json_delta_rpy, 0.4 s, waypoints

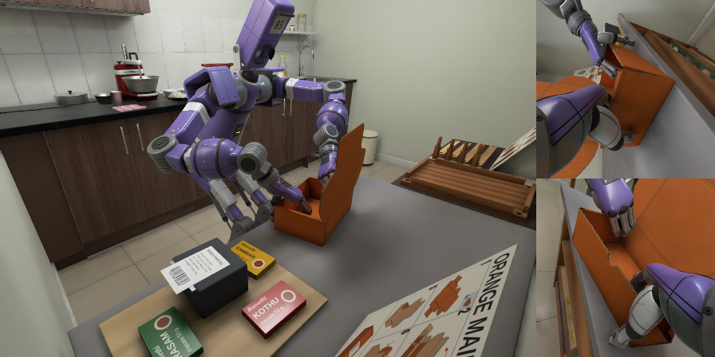R 525 -329 777, 0 -2 -100, 83 56 -1, 73, tips 15 3 125, 21 91 125, 4 91 125, -12 91 122. L 603 -145 802, 64 -5 -76, -1 100 -7, 5, tips 16 -38 123, 21 -58 125, 4 -59 124, -12 -59 121. Base. Camera 889 -926 1238, -54 73 -43, 81 59 0

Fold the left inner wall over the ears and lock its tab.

{"right": {"position": {"x": -5.2, "y": -2.3, "z": -19.1}, "rotation": {"roll": -1.2, "pitch": 3.6, "yaw": 0.0}, "grip": 0.78, "thumb": {"thumb_x": 0.1, "thumb_y": 0.1, "thumb_z": 0.0}, "index": {"index_x": 0.3, "index_y": -1.0, "index_z": 0.1}, "middle": {"middle_x": 0.0, "middle_y": 5.0, "middle_z": 3.0}, "ring": {"ring_x": 0.0, "ring_y": 0.2, "ring_z": 0.0}}, "left": {"position": {"x": 0.3, "y": -2.1, "z": -5.9}, "rotation": {"roll": 0.0, "pitch": 0.2, "yaw": -0.1}, "grip": 0.00, "thumb": {"thumb_x": -2.9, "thumb_y": -9.9, "thumb_z": -3.0}, "index": {"index_x": -0.2, "index_y": 1.8, "index_z": -0.1}, "middle": {"middle_x": 0.1, "middle_y": 1.0, "middle_z": 0.0}, "ring": {"ring_x": 0.0, "ring_y": 1.0, "ring_z": 0.0}}}
